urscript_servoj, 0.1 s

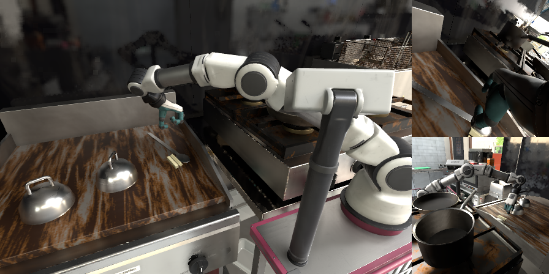R joints -55 55 -12 49 -24 93 120, 809 367 112, 3 1 -100, 32 -95 0, 21, tips 17 22 106, 17 72 107, 6 44 75, -10 40 66. Camera -6 533 497, 83 -32 -46, -36 -93 -1
servoj([-0.9517, 0.9559, -0.2079, 0.8582, -0.4107, 1.6286, 2.0998])
rq_move(198)
set_thumb([0.017, 0.022, 0.106])
set_index([0.017, 0.072, 0.107])
set_middle([0.006, 0.044, 0.075])
set_ring([-0.010, 0.040, 0.066])

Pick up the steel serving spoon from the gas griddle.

servoj([-0.9494, 0.9683, -0.2074, 0.8527, -0.4088, 1.6221, 2.1017])
set_thumb([0.017, 0.021, 0.107])
set_ring([-0.010, 0.040, 0.067])
